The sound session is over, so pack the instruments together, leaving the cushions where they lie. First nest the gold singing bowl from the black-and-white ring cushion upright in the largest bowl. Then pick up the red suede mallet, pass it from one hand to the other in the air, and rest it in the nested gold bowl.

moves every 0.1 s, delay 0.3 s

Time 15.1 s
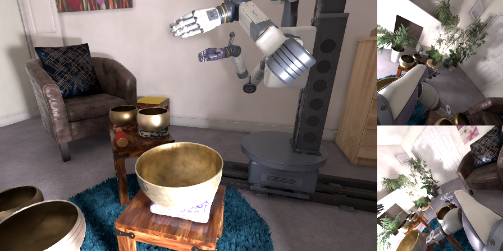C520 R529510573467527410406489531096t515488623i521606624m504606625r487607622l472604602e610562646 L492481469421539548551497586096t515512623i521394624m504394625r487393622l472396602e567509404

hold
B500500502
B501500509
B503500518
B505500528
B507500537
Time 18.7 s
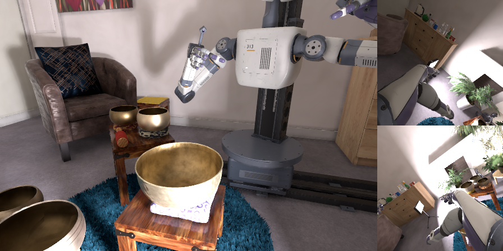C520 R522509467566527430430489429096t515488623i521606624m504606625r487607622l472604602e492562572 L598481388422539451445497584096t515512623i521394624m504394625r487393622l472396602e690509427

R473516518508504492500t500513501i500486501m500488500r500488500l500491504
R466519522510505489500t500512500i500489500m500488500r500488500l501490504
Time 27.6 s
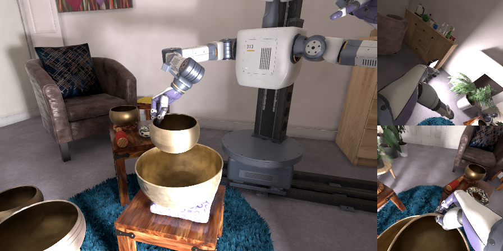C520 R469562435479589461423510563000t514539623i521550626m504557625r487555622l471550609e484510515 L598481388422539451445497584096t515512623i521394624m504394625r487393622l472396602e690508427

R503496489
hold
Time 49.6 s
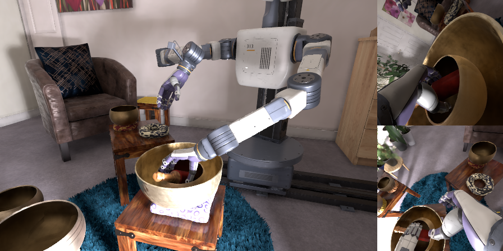C520 R478548455495571429425544549076t515501624i521592625m504593625r487593622l473591609e468510551 L489601407464593489571520432067t515494624i521412626m504412626r488413622l473410609e591531421

L514452504
L514447504
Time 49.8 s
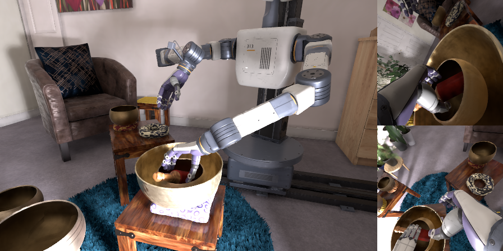C520 R478548455495571429425544549076t515501624i521592625m504593625r487593622l473591609e468510551 L491594408464593489571520432067t515494624i521412626m504412626r488413622l473410609e596527416

L514446504
L514448504
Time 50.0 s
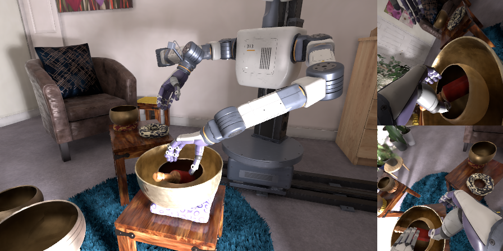C520 R478548455495571429425544549076t515501624i521592625m504593625r487593622l473591609e468510551 L494585408464593489571520432067t515494624i521412626m504412626r488413622l473410609e602520412

L512453504
L510463503
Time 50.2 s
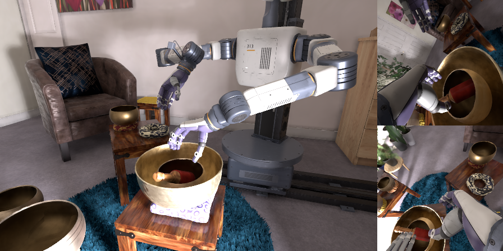C520 R478548455495571429425544549076t515501624i521592625m504593625r487593622l473591609e468510551 L497574409464593489571520432067t515494624i521412626m504412626r488413622l473410609e607512409

L507472502
L504484501
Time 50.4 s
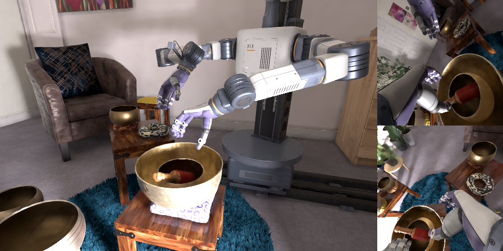C520 R478548455495571429425544549076t515501624i521592625m504593625r487593622l473591609e468510551 L499564410464593489571520432067t515494624i521412626m504412626r488413622l473410609e610506407

L502493500
L500499500
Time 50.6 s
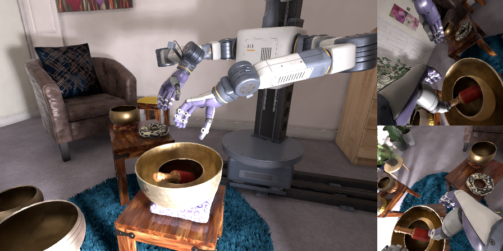C520 R478548455495571429425544549076t515501624i521592625m504593625r487593622l473591609e468510551 L501558411464593489571520432067t515494624i521412626m504412626r488413622l473410609e613502406

hold
hold
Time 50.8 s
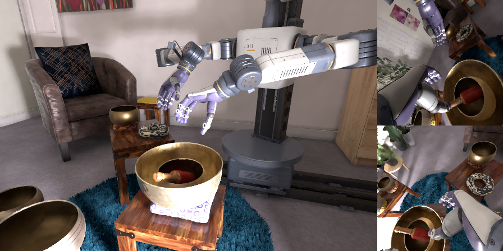C520 R478548455495571429425544549076t515501624i521592625m504593625r487593622l473591609e468510551 L501556411464593489571520432067t515494624i521412626m504412626r488413622l473410609e613501406

L500500500
hold
hold
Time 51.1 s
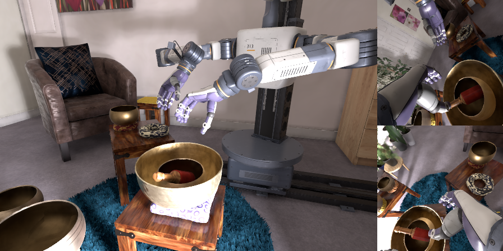C520 R478548455495571429425544549076t515501624i521592625m504593625r487593622l473591609e468510551 L501556411464593489571520432067t515494624i521412626m504412626r488413622l473410609e613501406

hold
L500501499
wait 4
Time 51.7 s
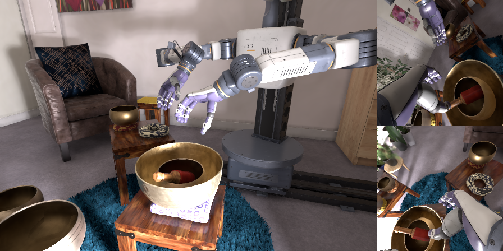C520 R478548455495571429425544549076t515501624i521592625m504593625r487593622l473591609e468510551 L501556410464593489571520432067t515494624i521412626m504412626r488413622l473410609e613501406

hold
hold
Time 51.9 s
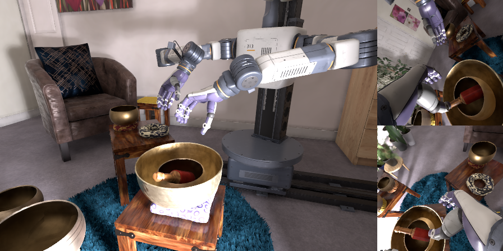C520 R478548455495571429425544549076t515501624i521592625m504593625r487593622l473591609e468510551 L501556410464593489571520432067t515494624i521412626m504412626r488413622l473410609e613501406

hold
hold
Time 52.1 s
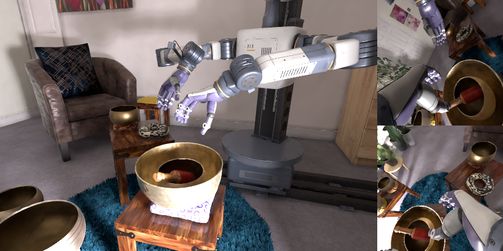C520 R478548455495571429425544549076t515501624i521592625m504593625r487593622l473591609e468510551 L501556410464593489571520432067t515494624i521412626m504412626r488413622l473410609e613501406

hold
hold
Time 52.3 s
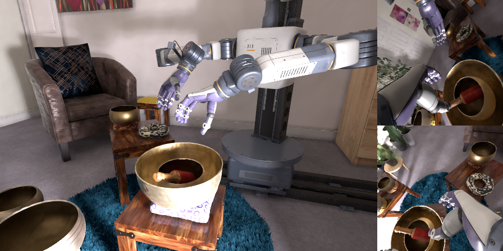C520 R478548455495571429425544549076t515501624i521592625m504593625r487593622l473591609e468510551 L501556410464593489571520432067t515494624i521412626m504412626r488413622l473410609e613501406

hold
hold
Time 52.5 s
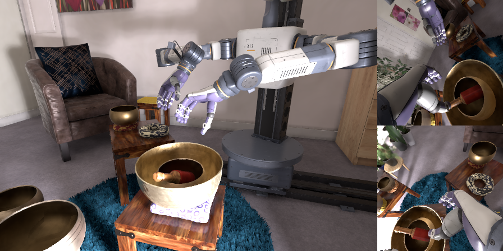C520 R478548455495571429425544549076t515501624i521592625m504593625r487593622l473591609e468510551 L501556410464593489571520432067t515494624i521412626m504412626r488413622l473410609e613501406

done
